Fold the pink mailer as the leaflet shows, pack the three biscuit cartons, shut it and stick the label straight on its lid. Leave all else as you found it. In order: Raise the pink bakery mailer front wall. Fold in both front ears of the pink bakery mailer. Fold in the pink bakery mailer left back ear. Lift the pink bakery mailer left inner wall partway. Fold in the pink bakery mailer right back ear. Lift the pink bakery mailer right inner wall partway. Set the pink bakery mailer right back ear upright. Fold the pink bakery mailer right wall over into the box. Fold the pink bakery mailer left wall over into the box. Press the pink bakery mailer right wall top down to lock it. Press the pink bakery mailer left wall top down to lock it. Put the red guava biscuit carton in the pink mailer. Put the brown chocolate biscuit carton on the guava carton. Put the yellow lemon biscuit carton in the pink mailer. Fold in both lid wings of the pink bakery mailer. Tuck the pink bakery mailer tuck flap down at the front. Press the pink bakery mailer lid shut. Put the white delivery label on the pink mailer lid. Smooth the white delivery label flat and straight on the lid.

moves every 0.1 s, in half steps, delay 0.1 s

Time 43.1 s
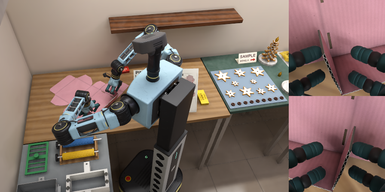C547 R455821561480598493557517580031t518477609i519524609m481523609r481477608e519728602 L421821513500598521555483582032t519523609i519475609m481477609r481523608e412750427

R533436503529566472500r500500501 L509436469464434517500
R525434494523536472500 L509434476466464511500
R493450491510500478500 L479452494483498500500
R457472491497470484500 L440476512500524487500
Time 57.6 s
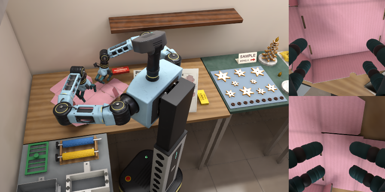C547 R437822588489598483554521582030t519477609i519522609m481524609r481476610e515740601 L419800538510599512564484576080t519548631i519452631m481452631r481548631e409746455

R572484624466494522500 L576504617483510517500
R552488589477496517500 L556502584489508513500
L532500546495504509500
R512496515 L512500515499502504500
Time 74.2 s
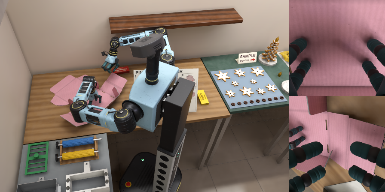C547 R447802591479592468553539576030t519477609i519523609m481523609r481477610e534738608 L422830539500600500557500582081t519548631i519451631m481452631r481548631e424757464

L503500514 B497508500
L504498518 B496510500
L503498522 B496510500
L503498520 B497508500
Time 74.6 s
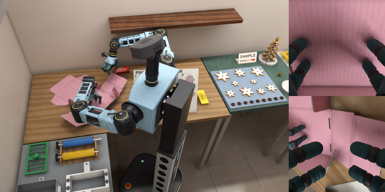C547 R446802587479592468553538576030t519477609i519523609m481523609r481477610e534738605 L422830538500600500558500582081t519548631i519451631m481452631r481548631e425757463

L503500516 B498505500
hold
hold
hold
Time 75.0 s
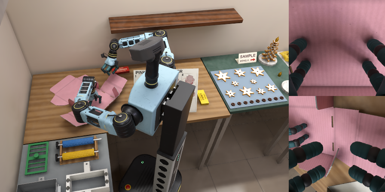C547 R446803586479592468553539576030t519477609i519523609m481523609r481477610e534738602 L422830539500600500558500582081t519548631i519451631m481452631r481548631e427757464

hold
hold
R463504495523502500500 L501494496
R427512495544506501500 L503490497
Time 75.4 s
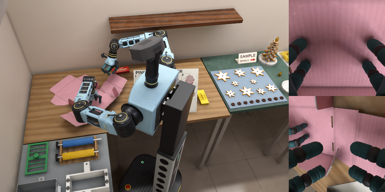C547 R445803586479593470553537576030t519477609i519523609m481523609r481477610e533738602 L422830539500600500558500582081t519548631i519451631m481452631r481548631e427757464

R398520495558508500500 L513490498
R384524496559506496500 L522494497
R384532502545504489500 L532496499
R390540509528502481500 L538498501
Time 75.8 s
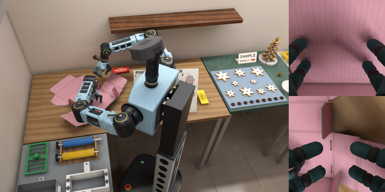C547 R429807586481598498556512582030t519477609i519523609m481523609r481477610e513736598 L425829539500600500557500582081t519548631i519451631m481452631r481548631e427757464

R409552509515502478500 L540500502
R430564506508502479500 L538500501
R456574503503502486500 L528500500
R479576499
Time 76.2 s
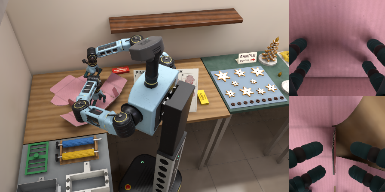C547 R417815588493600503557502582030t519477609i519523609m481523609r481477610e497740589 L430829540500600500558500582081t519549631i519451631m481452631r481548631e427757465

R494558498503500499500
R501534498
hold
hold
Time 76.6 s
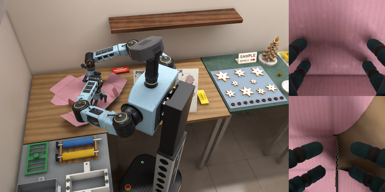C547 R415824588495600504557500582030t519477609i519523609m481523609r481477610e492746584 L432829540500600500558500582081t519549631i519451631m481452631r481548631e427757465

hold
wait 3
R504496495
hold
hold
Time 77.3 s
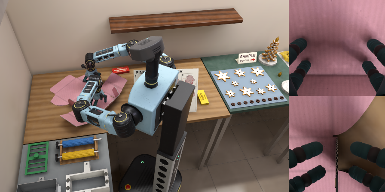C547 R415824588494600504557500582030t519477609i519523609m481523609r481477610e492746584 L431829540500600500558500582081t519549631i519451631m481452631r481548631e427757465

hold
Rt500504505i500496503m500496503r500504503
Rt500506506
Rt500506506i500496503m500496503r500504503
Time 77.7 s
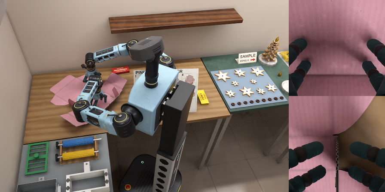C547 R415824588494600504557500582025t519479613i519521611m481521611r481479611e492746584 L431829540500600500558500582081t519549631i519451631m481452631r481548631e427757465

Rt500506506i500496503m500496503r500504503
Rt500507505i500496503m500496503r500504503
Rt500507504i500496502m500496502r500504502
Rt500507504i500496502m500495502r500505502
